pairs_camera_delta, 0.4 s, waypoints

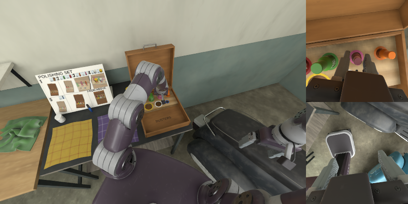R 403 182 481, 0 59 81, 93 29 -21, 94. L 55 -59 949, 0 19 98, 100 2 -1, 33. Base. Head 21 54. Camera 799, 0 -59 -81

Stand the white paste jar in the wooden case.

R: position x=+0 y=+0 z=+0 rotation rx=+0.1 ry=+0.0 rz=+0.0 | L: position x=-26 y=-25 z=-47 rotation rx=-0.4 ry=-0.6 rz=-0.4 grip=+7 | base forward=+0 left=+0 turn_left=+0.0
